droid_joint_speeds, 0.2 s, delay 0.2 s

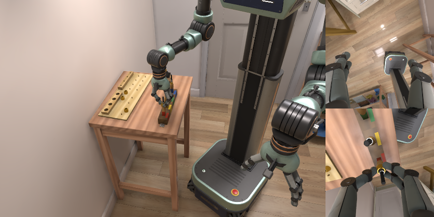R joints -13 6 104 8 -91 -105, 346 -255 116, 0 4 -100, -28 96 4, 11, tips 0 -14 145, 12 14 146, -12 14 147. L joints 22 15 86 15 -108 89, 524 335 253, 0 0 -100, 0 -100 0, 126, tips 0 75 145, 12 -74 147, -12 -74 147. Torso joints 922. Base. Camera 972 410 850, -52 -56 -65, -69 72 -6

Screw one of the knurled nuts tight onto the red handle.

[-0.06, -0.04, 0.05, -0.08, 0.07, 2.06, 1.00, 0.000, 0.017, -0.012, 0.000, -0.015, -0.007, 0.000, -0.013, -0.008, 0.00, 0.00, 0.00, 0.00, 0.00, 0.00, 0.00, 0.000, 0.000, 0.000, 0.000, 0.000, 0.000, 0.000, 0.000, 0.000, 0.000, 0.000, 0.000, 0.00]
